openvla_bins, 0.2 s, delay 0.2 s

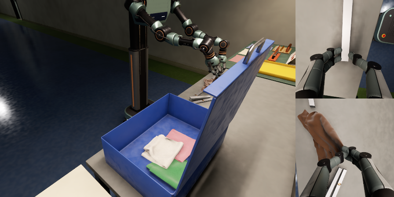R 475 -163 1192, 49 70 52, 69 5 -72, 0, tips 0 0 145, 12 0 146, -12 7 145. L 619 -232 1519, -5 91 41, -80 -28 53, 14, tips 0 17 145, 12 -15 147, -12 -14 146. Base. Camera 1458, 0 -84 -54

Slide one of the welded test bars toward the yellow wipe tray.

128 128 128 128 128 128 0 128 128 128 128 128 128 128 128 128 140 121 139 127 129 129 0 128 128 128 128 128 128 128 128 128 128 128 128
